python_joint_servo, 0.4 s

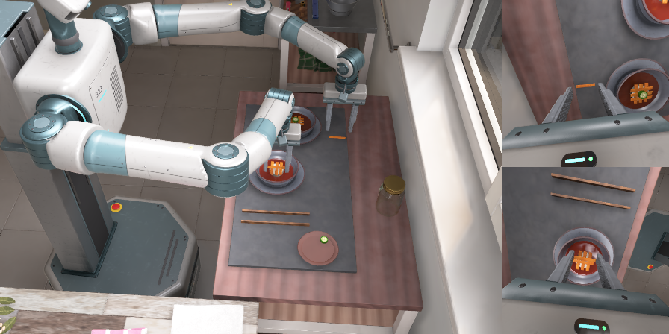R joints 92 10 -102 90 -88 78 -14, 590 39 72, -1 -1 -100, -100 -8 1, 54. L joints 87 26 -96 58 92 -83 -56, 775 250 66, 0 0 -100, -100 -5 0, 63. Torso joints 595. Base. Camera 677 -1031 1255, -10 66 -74, 99 14 -1
right.servo_j([1.604, 0.169, -1.781, 1.578, -1.540, 1.369, -0.248])
right.gripper.move(0.054)
left.servo_j([1.525, 0.451, -1.678, 1.004, 1.602, -1.441, -0.971])
left.gripper.move(0.063)
torso.move(0.595)
base.move(0.000, 0.000, 0.000)

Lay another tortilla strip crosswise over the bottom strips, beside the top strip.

right.servo_j([1.595, 0.168, -1.785, 1.577, -1.552, 1.359, -0.246])
right.gripper.move(0.053)
